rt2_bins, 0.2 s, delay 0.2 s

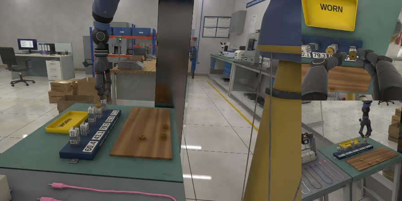R -258 -955 122, 0 0 -100, -99 17 0, 27, tips 0 -25 176, 15 24 178, -15 24 178. Base. Camera 629 -837 373, -94 12 -31, 12 99 3

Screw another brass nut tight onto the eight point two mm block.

0 128 128 128 129 128 203 209 128 128 128 128 128 128 128 128 128 128 128 128
